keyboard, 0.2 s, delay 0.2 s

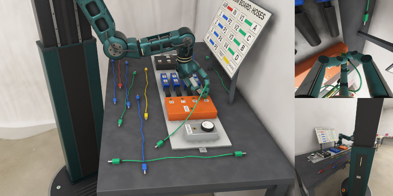R 227 581 942, 55 78 -30, 60 -62 -51, 6, tips 0 2 142, 13 7 153, -14 8 152. Base. Camera 647, 0 54 84, 100 0 0

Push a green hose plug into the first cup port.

> a10 r15 k2 q2 z8 thumb 0 -7 4 index 2 1 0 middle -1 0 1
